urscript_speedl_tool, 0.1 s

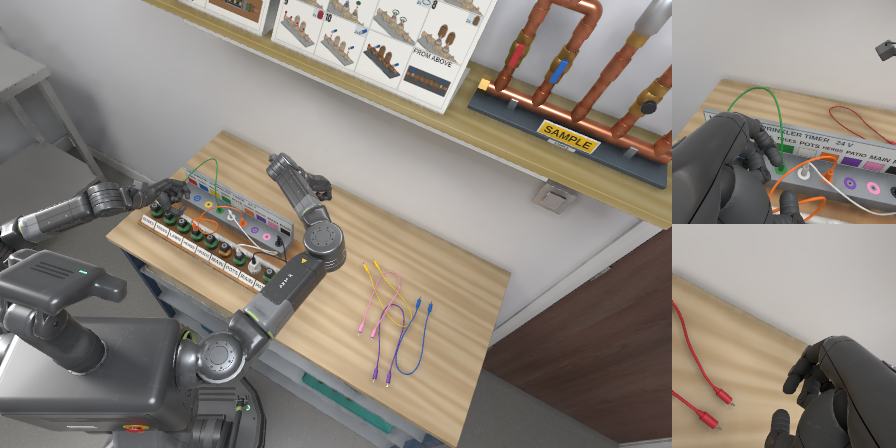R 51 1027 772, 19 96 -21, 82 -4 56, 7, tips 17 31 107, 18 63 108, 6 43 75, -10 41 66, -21 39 60. L -334 954 680, 68 73 -4, -6 -1 -100, 14, tips 17 -26 107, 17 -67 108, 6 -44 74, -9 -40 66, -21 -39 59. Base. Camera 2035, 9 83 56, 99 -10 0

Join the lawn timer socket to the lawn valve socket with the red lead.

speedl(in_tool([-0.025, -0.013, -0.008, -0.02, 0.02, 0.01]), a=5) # right
rq_move(237) # right
set_thumb([0.000, 0.000, 0.000]) # right
set_index([0.000, 0.000, 0.000]) # right
set_middle([0.000, 0.000, 0.000]) # right
set_ring([0.000, 0.000, 0.000]) # right
set_little([0.000, 0.000, 0.000]) # right
speedl(in_tool([0.010, 0.027, -0.007, 0.03, 0.00, 0.03]), a=5) # left
rq_move(216) # left
set_thumb([0.000, 0.000, 0.000]) # left
set_index([0.000, 0.000, 0.000]) # left
set_middle([0.000, 0.000, 0.000]) # left
set_ring([0.000, 0.000, 0.000]) # left
set_little([0.000, 0.000, 0.000]) # left
set_base([-0.010, 0.002, -0.01])
